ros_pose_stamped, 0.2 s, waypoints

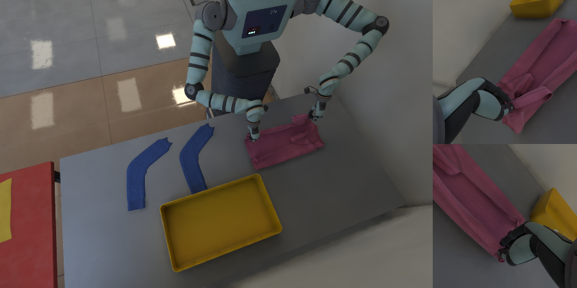R 458 -139 64, -32 0 -95, 95 0 -32, 0, tips 12 38 102, 19 46 105, 4 46 104. L 468 173 128, -26 1 -97, -97 3 26, 0, tips 14 -38 102, 18 -49 105, 4 -45 104. Base. Camera 813 -488 998, -36 16 -92, 31 95 4
right_pose: {position: {x: 0.4578, y: -0.1388, z: 0.0644}, orientation: {x: -0.696, y: -0.699, z: 0.114, w: 0.114}}
right_gripper: {position: 0.0000}
right_thumb: {thumb_x: 0.0122, thumb_y: 0.0377, thumb_z: 0.1018}
right_index: {index_x: 0.0186, index_y: 0.0459, index_z: 0.1048}
right_middle: {middle_x: 0.0043, middle_y: 0.0461, middle_z: 0.1044}
left_pose: {position: {x: 0.4681, y: 0.1725, z: 0.1285}, orientation: {x: 0.689, y: -0.713, z: -0.092, w: 0.092}}
left_gripper: {position: 0.0000}
left_thumb: {thumb_x: 0.0145, thumb_y: -0.0377, thumb_z: 0.1023}
left_index: {index_x: 0.0183, index_y: -0.0486, index_z: 0.1054}
left_middle: {middle_x: 0.0038, middle_y: -0.0446, middle_z: 0.1036}
base: {forward: 0.0000, left: 0.0000, turn_left: 0.000}

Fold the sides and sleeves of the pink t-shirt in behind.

right_pose: {position: {x: 0.4651, y: -0.1386, z: 0.0630}, orientation: {x: -0.694, y: -0.697, z: 0.128, w: 0.128}}
right_thumb: {thumb_x: 0.0166, thumb_y: 0.0598, thumb_z: 0.0895}
right_index: {index_x: 0.0161, index_y: 0.0271, index_z: 0.0948}
right_middle: {middle_x: 0.0043, middle_y: 0.0370, middle_z: 0.1001}
left_pose: {position: {x: 0.4875, y: 0.1723, z: 0.1220}, orientation: {x: 0.677, y: -0.720, z: -0.107, w: 0.105}}
left_thumb: {thumb_x: 0.0170, thumb_y: -0.0613, thumb_z: 0.0889}
left_index: {index_x: 0.0168, index_y: -0.0282, index_z: 0.0950}
left_middle: {middle_x: 0.0038, middle_y: -0.0387, middle_z: 0.1002}
